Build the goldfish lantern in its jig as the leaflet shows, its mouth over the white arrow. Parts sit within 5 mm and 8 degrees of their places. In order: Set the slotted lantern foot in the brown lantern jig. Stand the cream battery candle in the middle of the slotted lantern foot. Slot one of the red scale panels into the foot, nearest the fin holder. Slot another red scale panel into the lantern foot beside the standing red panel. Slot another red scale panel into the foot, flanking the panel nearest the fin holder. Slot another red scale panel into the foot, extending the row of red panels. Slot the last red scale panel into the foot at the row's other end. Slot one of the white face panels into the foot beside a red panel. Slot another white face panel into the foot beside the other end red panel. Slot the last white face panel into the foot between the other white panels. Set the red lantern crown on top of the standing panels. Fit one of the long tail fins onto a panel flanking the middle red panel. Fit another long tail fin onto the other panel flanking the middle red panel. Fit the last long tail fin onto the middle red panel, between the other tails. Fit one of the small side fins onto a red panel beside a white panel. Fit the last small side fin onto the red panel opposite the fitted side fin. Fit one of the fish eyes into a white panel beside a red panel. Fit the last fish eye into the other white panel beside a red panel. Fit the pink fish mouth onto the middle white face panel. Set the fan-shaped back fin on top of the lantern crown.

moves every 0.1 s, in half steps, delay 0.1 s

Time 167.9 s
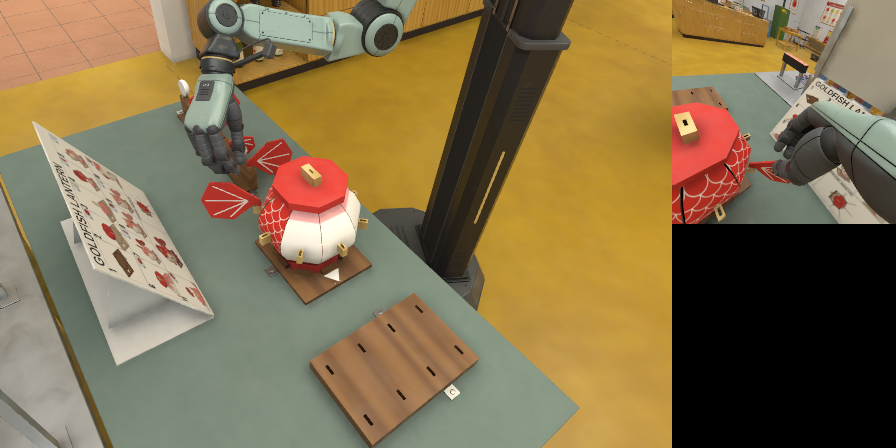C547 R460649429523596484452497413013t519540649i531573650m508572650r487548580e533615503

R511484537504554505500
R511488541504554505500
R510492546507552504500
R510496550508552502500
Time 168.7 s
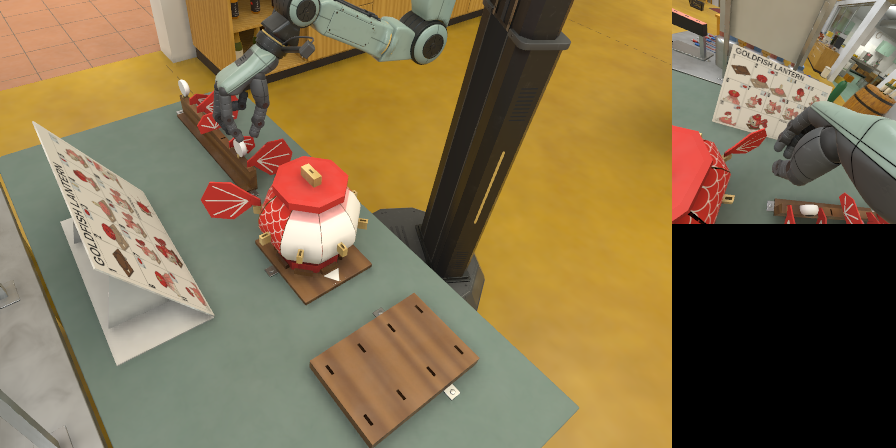C547 R464646450502598481403497475013t519540649i531573650m508572650r487548580e560623514

R511514553509554501500
R512518551509554501500
R510524550509552501500
R509526547509552501500
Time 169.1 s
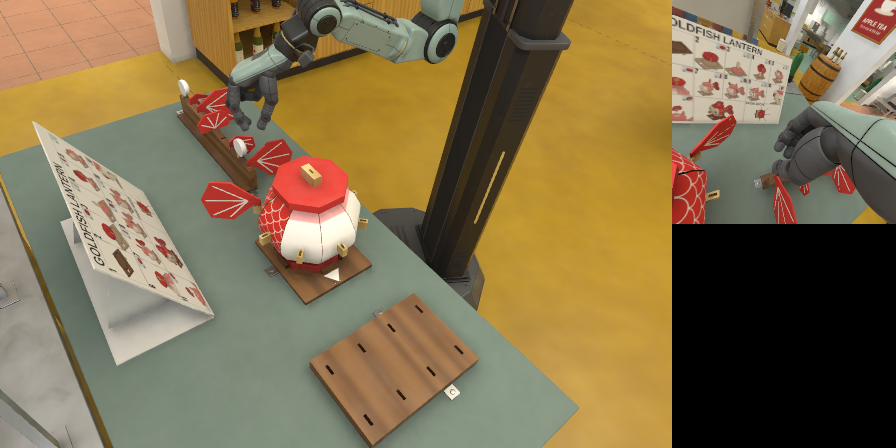C547 R466650462495599487401497515013t519540649i531573650m508572650r487548580e565623517

R511530544508554498500
R508534542506554497500
R507538539505554496500
R508540537503554495500
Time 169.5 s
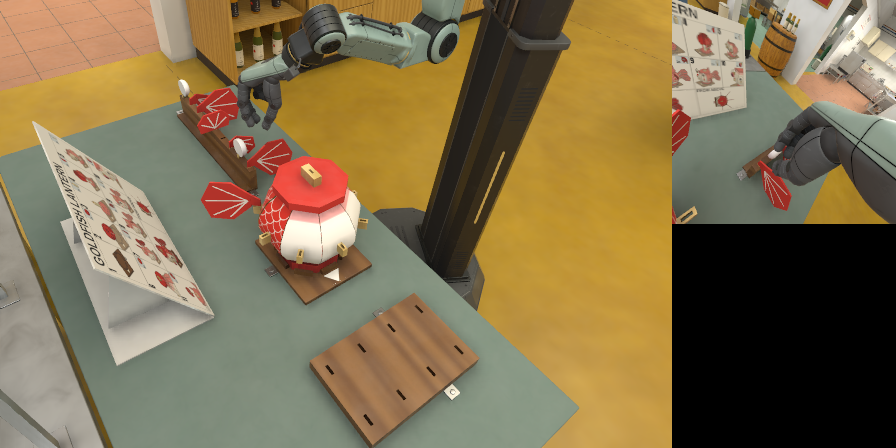C547 R468657472492599493416498554013t519540649i531573650m508572650r487548580e565623516

R507546535503552495500
R505550531501548494500
R502544520500532496500
R500534507501514498500
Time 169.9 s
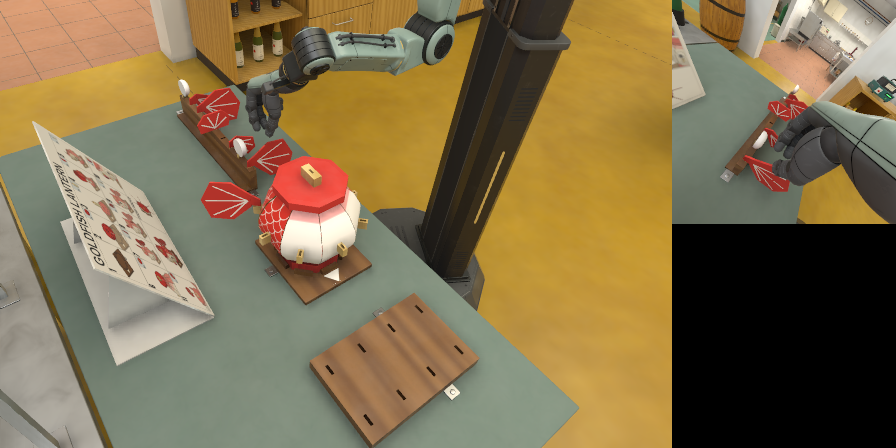C547 R469667478494600495438500579013t519540649i531573650m508572650r487548580e561623513

R500520500
R501508498
hold
R500502500
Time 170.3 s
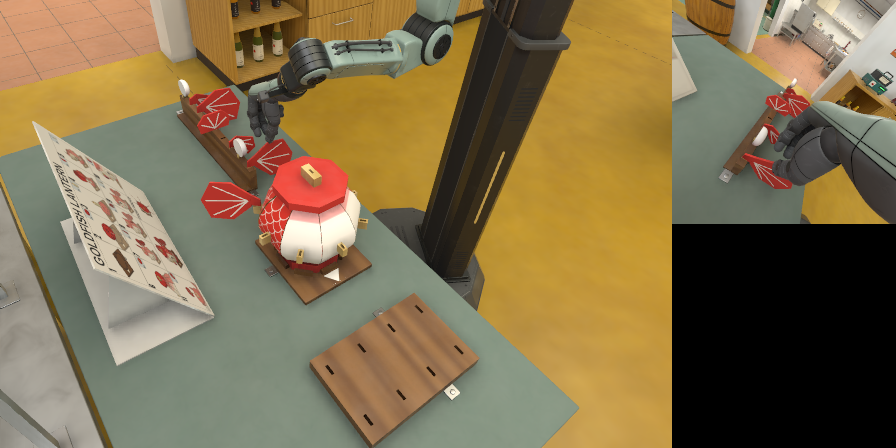C547 R469670478494600496439500580013t519540649i531573650m508572650r487548580e561623513

hold
R500500500500502500500
hold
hold
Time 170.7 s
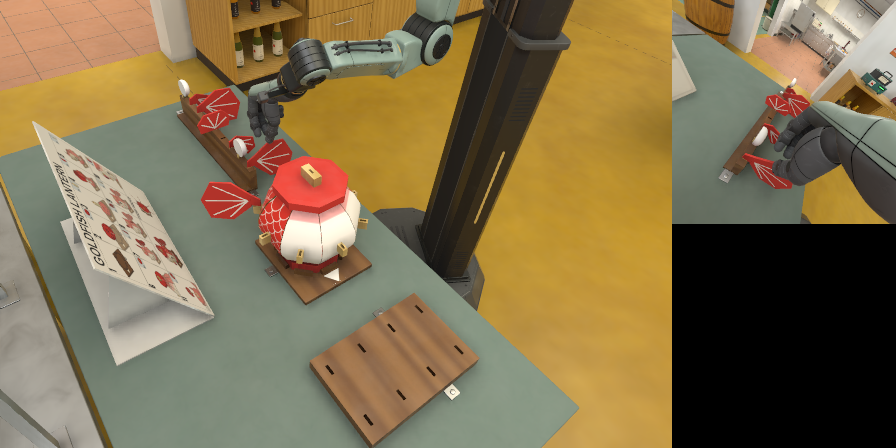C547 R469670478494600496440500580013t519540649i531573650m508572650r487548580e561623513

R500516500
R500530500
R498538499
R498536499501502498500t500502500i500497500m500498500
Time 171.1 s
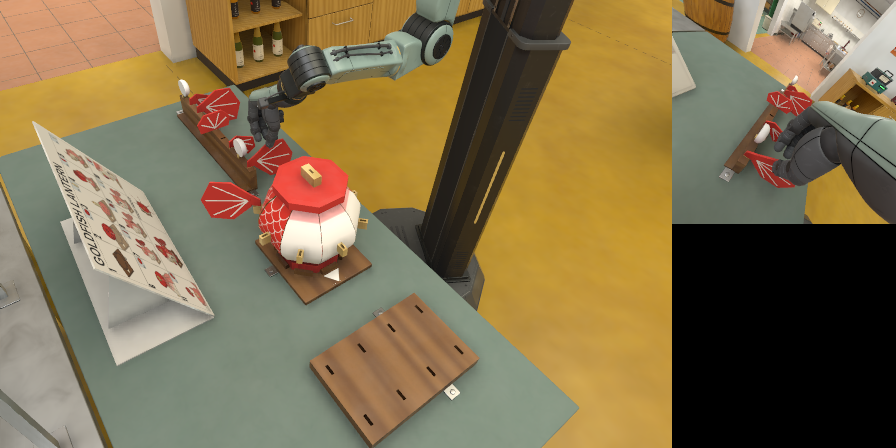C547 R469674478494600496440500580013t519540649i531573650m508572650r487548580e561623513

R498526499t500506500i500493500m500494500
R498516499
R500508500t500506500i500493500m500494500
R500504500t500505500i500495500m500494500
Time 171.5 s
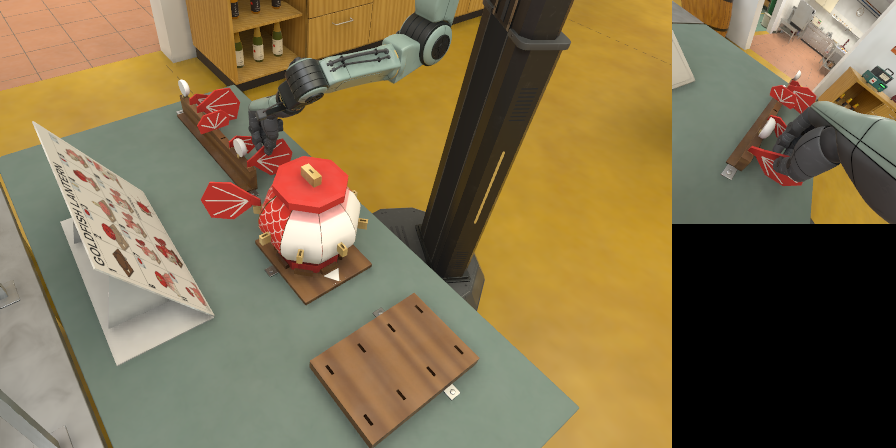C547 R469679478495600496441500581002t519545649i531566651m508566650r487548580e560623512

R500504500t501505498i499496498m500498498
Rt501512496i498494497m499496497r500500497
Rt502517493i498493496m499494496r500500496
Rt502515494
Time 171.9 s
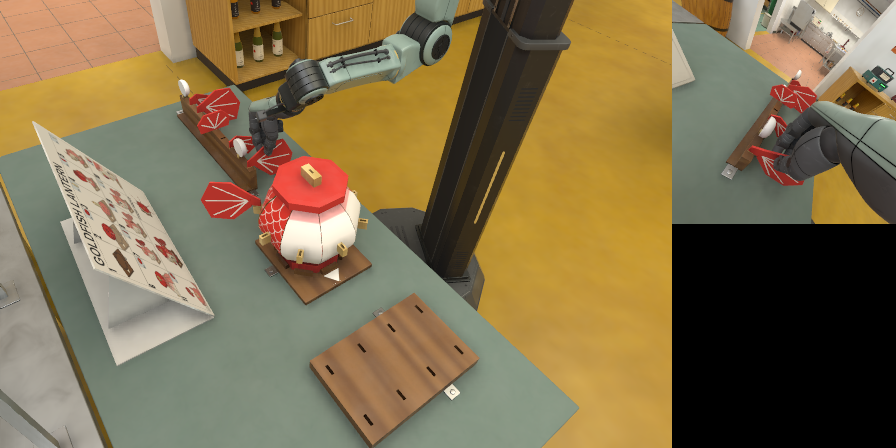C547 R469680478495600496441500581000t519547649i531565650m508565650r487548578e560623512

Rt502516495i498491497m500492497r500500497
Rt502515495r500500497
R500498500r500500497
R500488500r500501497
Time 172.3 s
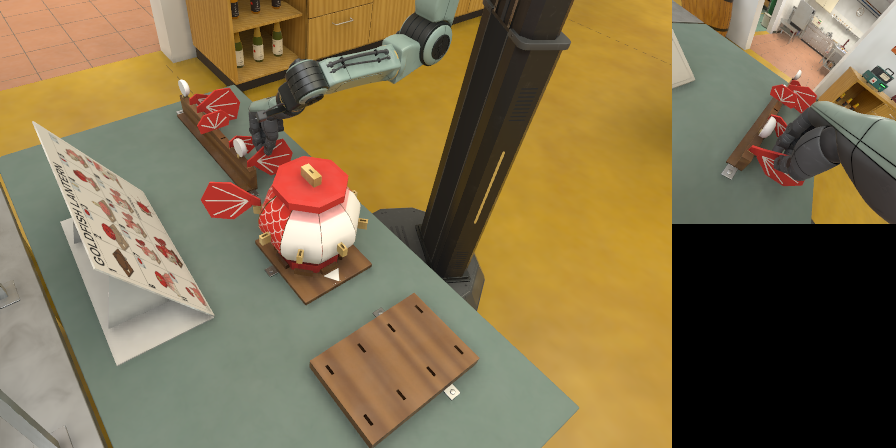C547 R469680478495600496441500581000t519547649i531565650m508565650r487548574e560623512

R500476500r500501497
R502470501
R503466499500498500500r500501497
R515452495500486500500
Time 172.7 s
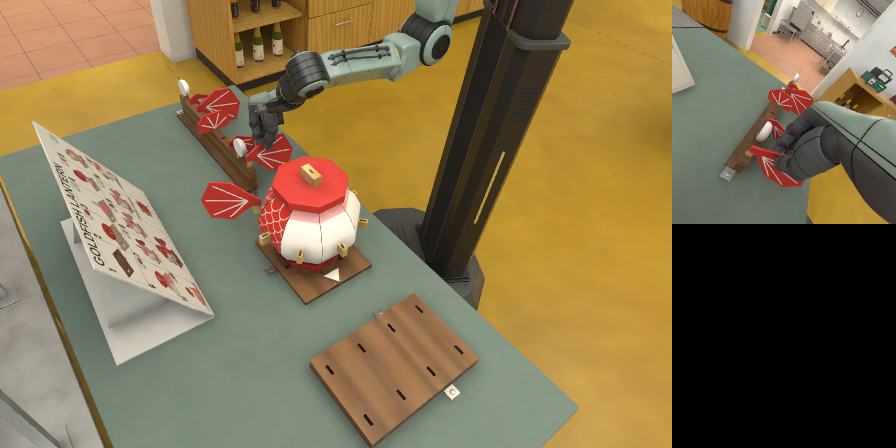C547 R469675478495600496441500580000t519547649i531565650m509565650r487549570e560623512

R529438489503476499500
R544432484504464500500r500502499
R557432478505456499500
R570440472506454497500
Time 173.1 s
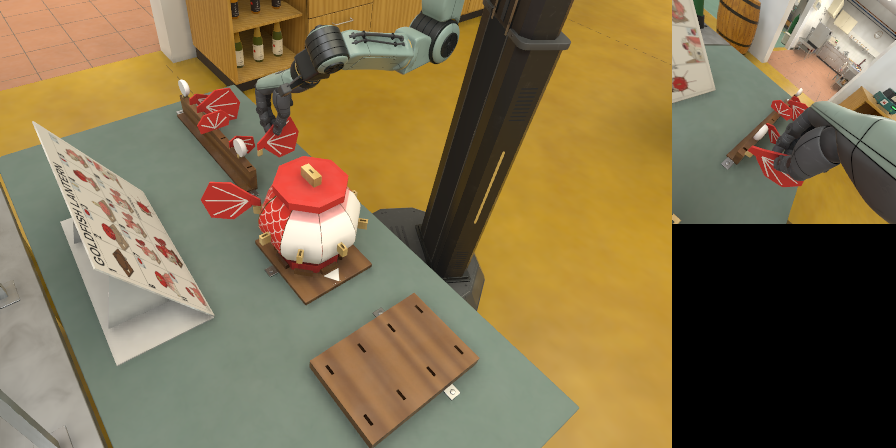C547 R478659474495600498422498562000t519547649i531565650m509565650r487552568e568623518

R576452466506454497500
R579468461505454499500
R580484454503454499500
R572506452501458498500
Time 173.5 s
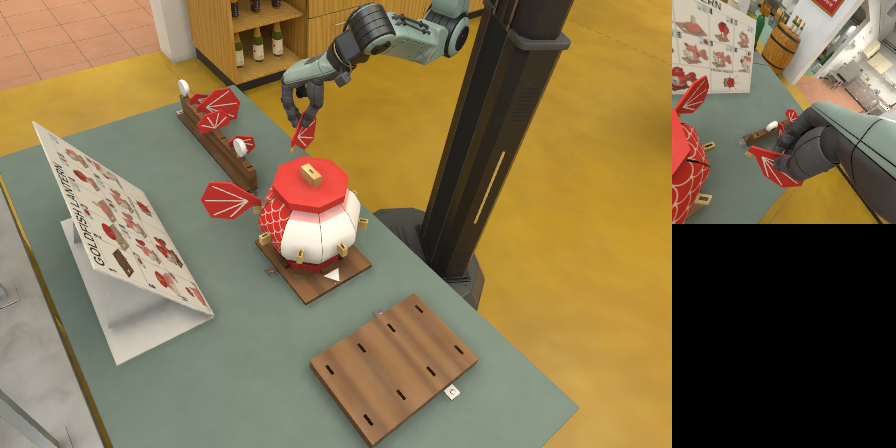C547 R495651466496600501405495532000t519547649i531565650m509565650r487552567e575623527

R558524453499464497500
R533530464498476499500
R511528477
R502520489
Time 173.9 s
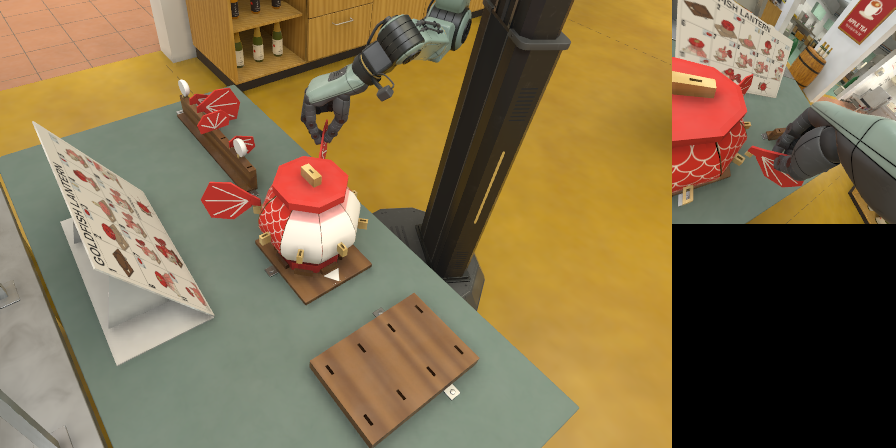C547 R504657458495600501401495514000t519547649i531565650m509565650r487552567e576623531

hold
hold
R500500500
hold
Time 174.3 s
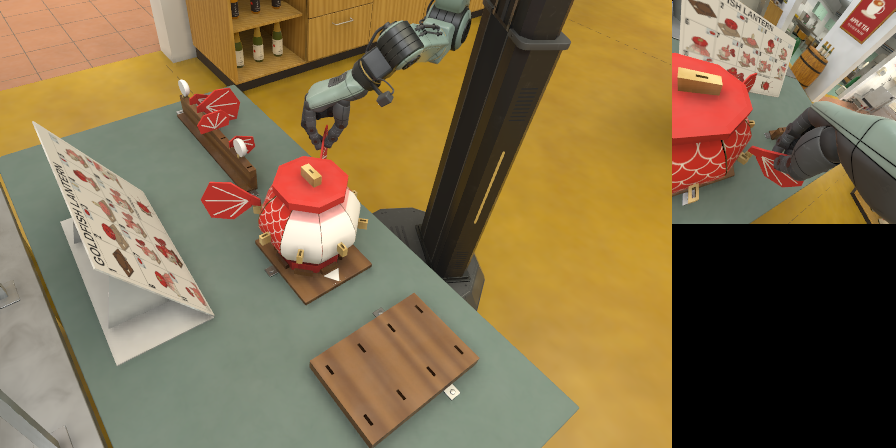C547 R504658458496600500401496514000t519547649i531565650m509565650r487552567e576623531

hold
R500504500
R500506500
R501506498
R499508497
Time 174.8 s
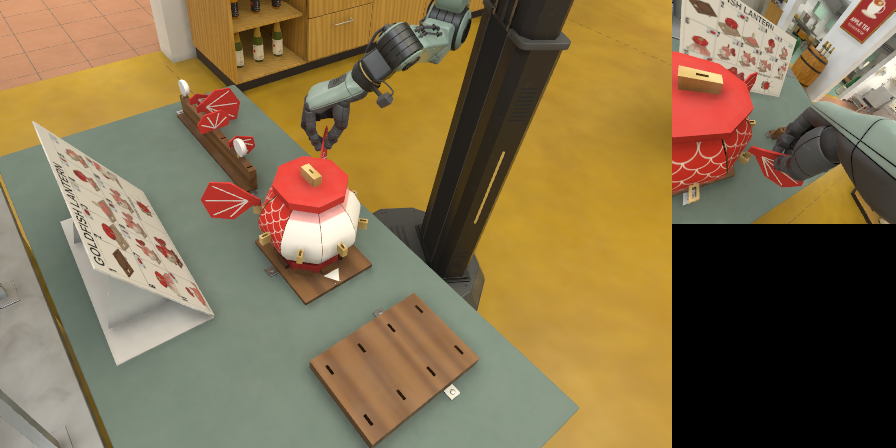C547 R504659458496600500401496514000t519547649i531565650m509565650r487552567e576623531

R498512499
R500514500
R502510501
hold
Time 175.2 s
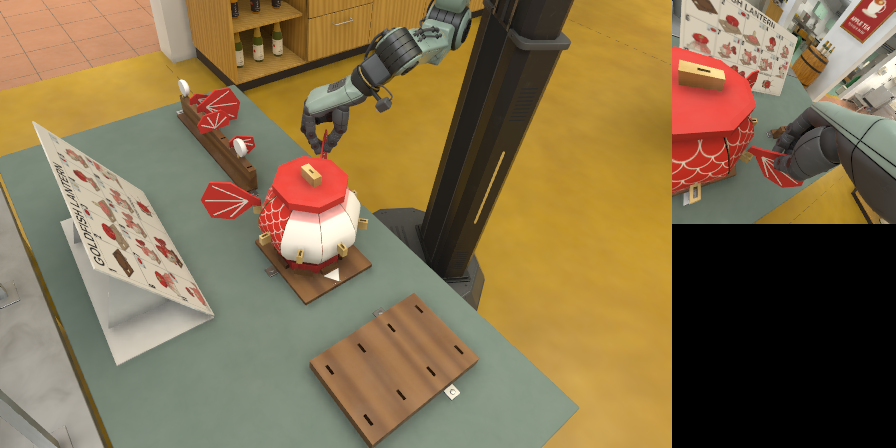C547 R504661457496600500401496514000t519547649i531565650m509565650r487552567e576623532

R500500500
hold
hold
R500506500502502501500
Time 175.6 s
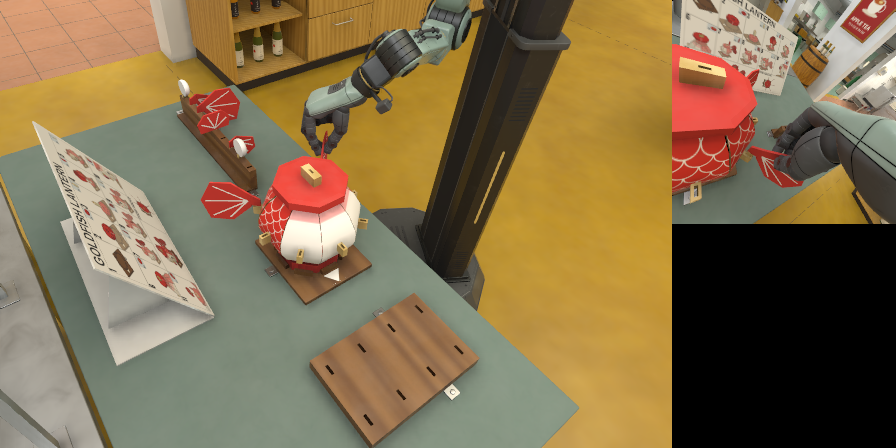C547 R504662457496600500401496514000t519547649i531565650m509565650r487552567e576623532

R501510498504502500500
R501510498504502500500
R499510497
R501508498
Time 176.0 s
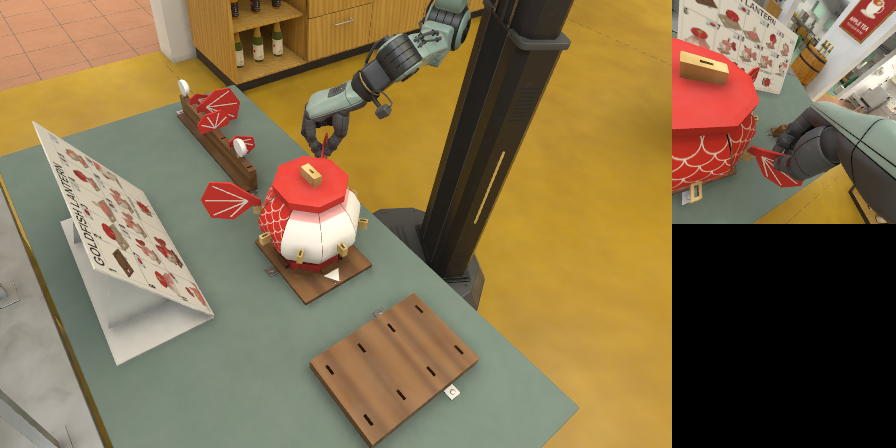C547 R504663457495600502401495515000t519547649i531564650m509565650r487552567e576623531

R501504498
R500502500
hold
hold
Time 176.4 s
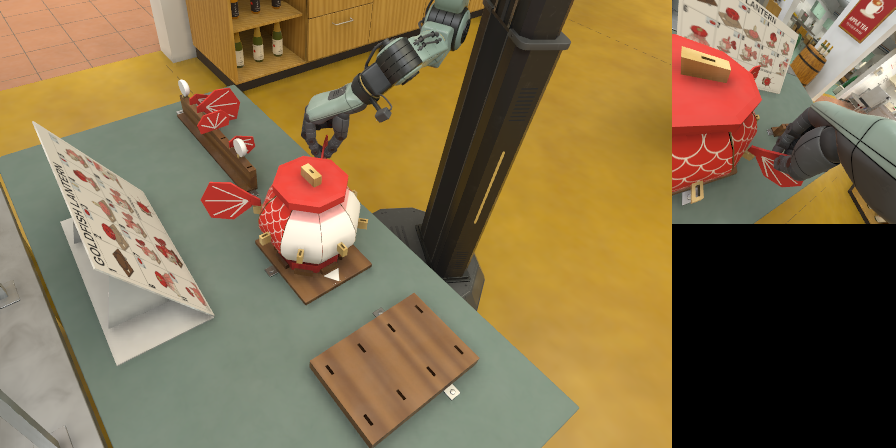C547 R504664457495600502401495515000t519547649i531564650m509565650r487552567e576623531

hold
R500500500t501508498i499496499m499496498
Rt501500500i500499500m500499500
Rt500499500i500501500m500501500
hold
Rt500500499i500501500m500501500
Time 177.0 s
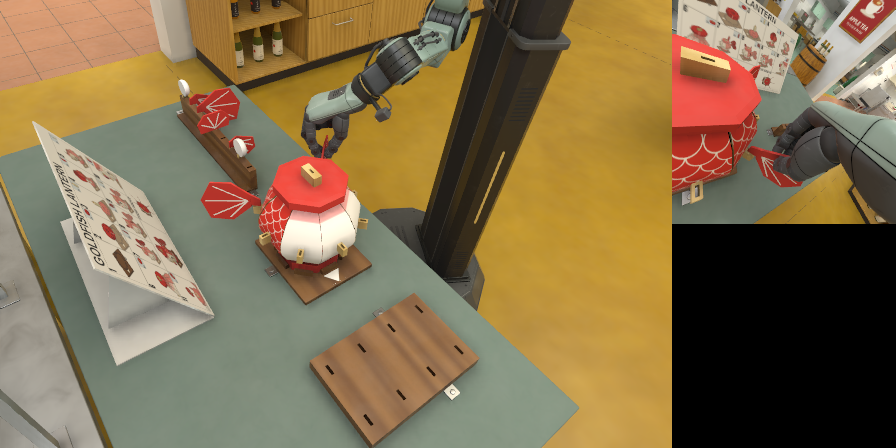C547 R504664457495600502401495515002t519545649i531566651m508566651r487552567e576623531

Rt500499500i500501500m500501500
Rt500496500i500506500m500506500r500500501
Rt500494500i500507500r500498505
Rt500496500i500505500r500499506
Rt500499500r500499506
